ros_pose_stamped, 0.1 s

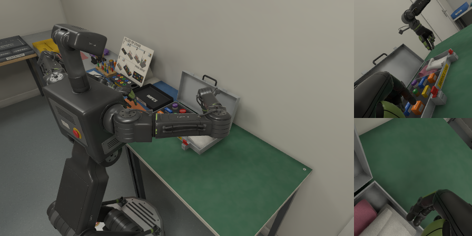R 502 -268 111, 2 39 -92, 0 -92 -40, 29, tips 15 25 124, 23 69 125, 6 69 125, -10 40 66, -21 39 59. L 396 210 126, 22 -45 -86, -36 78 -50, 19, tips 15 -23 124, 15 -70 126, 7 -44 74, -10 -40 66, -21 -39 60. Base. Camera -328 -752 937, 60 51 -62, 63 -78 -2
right_pose: {position: {x: 0.5020, y: -0.2682, z: 0.1106}, orientation: {x: -0.979, y: 0.003, z: -0.010, w: 0.202}}
right_gripper: {position: 0.0287}
right_thumb: {thumb_x: 0.0152, thumb_y: 0.0251, thumb_z: 0.1242}
right_index: {index_x: 0.0235, index_y: 0.0687, index_z: 0.1251}
right_middle: {middle_x: 0.0060, middle_y: 0.0688, middle_z: 0.1252}
right_ring: {ring_x: -0.0096, ring_y: 0.0405, ring_z: 0.0659}
right_little: {little_x: -0.0211, little_y: 0.0390, little_z: 0.0594}
left_pose: {position: {x: 0.3958, y: 0.2099, z: 0.1261}, orientation: {x: -0.208, y: 0.943, z: -0.253, w: 0.059}}
left_gripper: {position: 0.0185}
left_thumb: {thumb_x: 0.0147, thumb_y: -0.0234, thumb_z: 0.1244}
left_index: {index_x: 0.0153, index_y: -0.0701, index_z: 0.1256}
left_middle: {middle_x: 0.0067, middle_y: -0.0437, middle_z: 0.0740}
left_ring: {ring_x: -0.0097, ring_y: -0.0405, ring_z: 0.0658}
left_little: {little_x: -0.0210, little_y: -0.0387, little_z: 0.0600}
base: {forward: 0.0000, left: 0.0000, turn_left: 0.000}

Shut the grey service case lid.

right_pose: {position: {x: 0.5038, y: -0.2617, z: 0.1332}, orientation: {x: -0.985, y: -0.049, z: -0.001, w: 0.165}}
right_thumb: {thumb_x: 0.0151, thumb_y: 0.0252, thumb_z: 0.1242}
right_index: {index_x: 0.0240, index_y: 0.0689, index_z: 0.1252}
right_middle: {middle_x: 0.0060, middle_y: 0.0686, middle_z: 0.1252}
right_ring: {ring_x: -0.0096, ring_y: 0.0405, ring_z: 0.0660}
right_little: {little_x: -0.0206, little_y: 0.0388, little_z: 0.0592}
left_pose: {position: {x: 0.3957, y: 0.2100, z: 0.1261}, orientation: {x: -0.208, y: 0.943, z: -0.254, w: 0.059}}
left_gripper: {position: 0.0179}
left_thumb: {thumb_x: 0.0149, thumb_y: -0.0234, thumb_z: 0.1242}
left_index: {index_x: 0.0147, index_y: -0.0699, index_z: 0.1254}
left_middle: {middle_x: 0.0067, middle_y: -0.0436, middle_z: 0.0734}
left_ring: {ring_x: -0.0097, ring_y: -0.0405, ring_z: 0.0654}
left_little: {little_x: -0.0208, little_y: -0.0386, little_z: 0.0600}
base: {forward: 0.0000, left: 0.0002, turn_left: 0.000}
